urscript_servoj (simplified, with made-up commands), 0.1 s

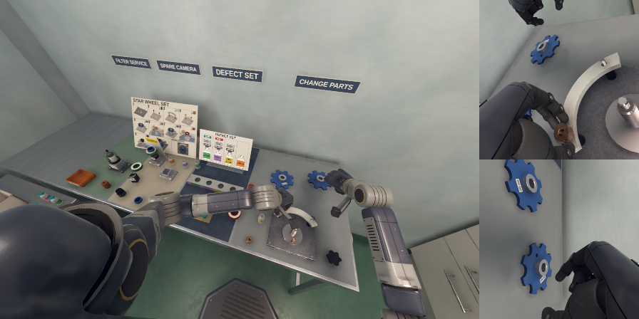R joints 47 33 -57 88 26 -57 -46, 602 -244 992, 42 -38 -83, 67 74 0, 24, tips 15 20 124, 16 73 126, 6 44 74, -10 40 66, -21 39 59. L joints 25 42 -88 96 20 -65 39, 446 -44 950, 1 -1 -100, -84 54 -1, 25, tips 15 -27 125, 24 -67 126, 6 -66 126, -10 -40 66, -22 -39 59. Torso joints 713. Base. Camera 110 25 1574, 65 21 -73, 31 -95 0
right: servoj([0.8249, 0.5685, -0.9941, 1.5426, 0.4575, -0.9899, -0.8111])
right: rq_move(192)
right: set_thumb([0.015, 0.020, 0.124])
right: set_index([0.016, 0.073, 0.126])
right: set_middle([0.006, 0.044, 0.074])
right: set_ring([-0.010, 0.040, 0.066])
right: set_little([-0.021, 0.039, 0.059])
left: servoj([0.4361, 0.7359, -1.5329, 1.6775, 0.3493, -1.1323, 0.6721])
left: rq_move(188)
left: set_thumb([0.015, -0.027, 0.125])
left: set_index([0.024, -0.067, 0.126])
left: set_middle([0.006, -0.066, 0.126])
left: set_ring([-0.010, -0.040, 0.066])
left: set_little([-0.022, -0.039, 0.059])
set_torso([0.713])
set_base([0.000, 0.000, 0.0000])

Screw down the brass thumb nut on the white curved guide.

right: servoj([0.8249, 0.5672, -0.9948, 1.5383, 0.4576, -0.9851, -0.8131])
right: set_index([0.015, 0.073, 0.126])
left: servoj([0.1892, 0.6425, -1.3779, 1.6224, 0.0242, -1.4699, 1.1673])
left: rq_move(239)
left: set_thumb([0.015, -0.032, 0.125])
left: set_index([0.024, -0.061, 0.126])
left: set_middle([0.006, -0.061, 0.125])
left: set_little([-0.021, -0.039, 0.059])
set_torso([0.714])
set_base([0.000, 0.000, 0.0001])
